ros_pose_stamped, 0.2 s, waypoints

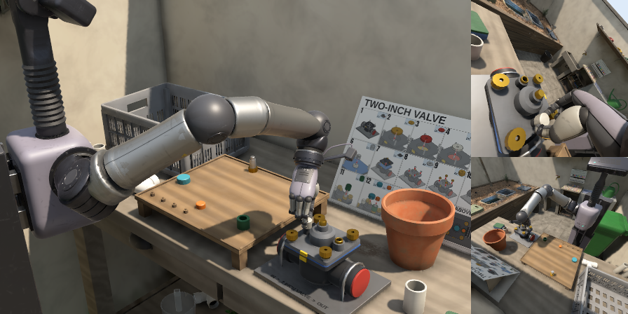R 472 -330 137, 1 1 -100, -81 -58 -1, 11, tips 13 22 105, 13 55 106, 5 37 62, -8 34 55. Base. Camera -179 -1133 768, 47 78 -42, 85 -53 -4
pose: {position: {x: 0.4720, y: -0.3297, z: 0.1367}, orientation: {x: -0.890, y: 0.456, z: -0.002, w: 0.006}}
gripper: {position: 0.0107}
thumb: {thumb_x: 0.0128, thumb_y: 0.0225, thumb_z: 0.1050}
index: {index_x: 0.0127, index_y: 0.0548, index_z: 0.1059}
middle: {middle_x: 0.0052, middle_y: 0.0368, middle_z: 0.0623}
ring: {ring_x: -0.0083, ring_y: 0.0337, ring_z: 0.0554}
base: {forward: 0.0000, left: 0.0000, turn_left: 0.000}

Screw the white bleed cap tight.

pose: {position: {x: 0.4720, y: -0.3295, z: 0.1358}, orientation: {x: -0.735, y: 0.678, z: -0.001, w: 0.005}}
gripper: {position: 0.0000}
thumb: {thumb_x: 0.0133, thumb_y: 0.0329, thumb_z: 0.1015}
index: {index_x: 0.0142, index_y: 0.0437, index_z: 0.1019}
middle: {middle_x: 0.0052, middle_y: 0.0368, middle_z: 0.0603}
ring: {ring_x: -0.0083, ring_y: 0.0337, ring_z: 0.0534}
